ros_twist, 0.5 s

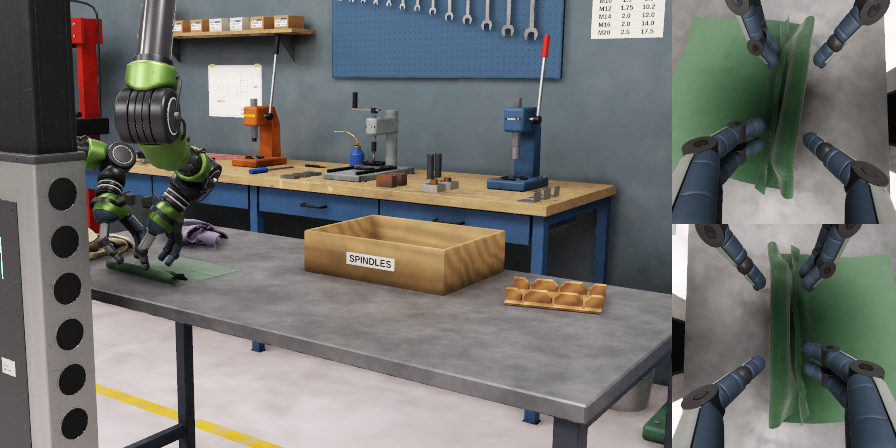R 172 -44 45, 8 42 -90, 100 1 9, 41, tips 0 -29 146, 12 28 147, -12 29 147. L 179 57 45, 8 -42 -90, -100 -1 -9, 41, tips 0 29 145, 12 -29 146, -12 -29 146. Base. Camera -1076 -1496 458, 79 59 -17, 60 -80 0

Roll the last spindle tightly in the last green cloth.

right_twist: {linear: {x: 0.002, y: 0.000, z: -0.038}, angular: {x: 0.01, y: 0.12, z: -0.01}}
right_gripper: {position: 0.041}
right_thumb: {thumb_x: 0.000, thumb_y: 0.000, thumb_z: 0.000}
right_index: {index_x: 0.000, index_y: 0.000, index_z: 0.000}
right_middle: {middle_x: 0.000, middle_y: 0.000, middle_z: 0.000}
left_twist: {linear: {x: 0.001, y: 0.000, z: -0.038}, angular: {x: -0.01, y: 0.12, z: 0.00}}
left_gripper: {position: 0.041}
left_thumb: {thumb_x: 0.000, thumb_y: 0.000, thumb_z: 0.000}
left_index: {index_x: 0.000, index_y: 0.000, index_z: 0.000}
left_middle: {middle_x: 0.000, middle_y: 0.000, middle_z: 0.000}
cmd_vel: {linear: {x: 0.000, y: 0.000}, angular: {z: 0.000}}
